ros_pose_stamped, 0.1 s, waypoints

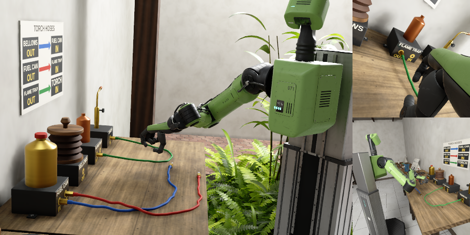R 357 -429 88, 12 -24 -96, 33 -90 27, 17, tips 17 25 106, 17 69 108, 7 44 74, -10 40 66. Base. Camera 1266 889 558, -60 -77 -21, -79 60 6
pose: {position: {x: 0.3566, y: -0.4290, z: 0.0879}, orientation: {x: 0.975, y: 0.175, z: 0.041, w: 0.131}}
gripper: {position: 0.0170}
thumb: {thumb_x: 0.0174, thumb_y: 0.0245, thumb_z: 0.1060}
index: {index_x: 0.0171, index_y: 0.0692, index_z: 0.1076}
middle: {middle_x: 0.0067, middle_y: 0.0438, middle_z: 0.0740}
ring: {ring_x: -0.0099, ring_y: 0.0404, ring_z: 0.0658}
base: {forward: 0.0000, left: 0.0000, turn_left: 0.000}

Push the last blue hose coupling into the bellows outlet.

pose: {position: {x: 0.3206, y: -0.4268, z: 0.0779}, orientation: {x: 0.950, y: 0.263, z: -0.057, w: 0.156}}
gripper: {position: 0.0173}
index: {index_x: 0.0173, index_y: 0.0694, index_z: 0.1077}
middle: {middle_x: 0.0067, middle_y: 0.0431, middle_z: 0.0735}
ring: {ring_x: -0.0099, ring_y: 0.0404, ring_z: 0.0659}
base: {forward: -0.0001, left: 0.0000, turn_left: 0.001}
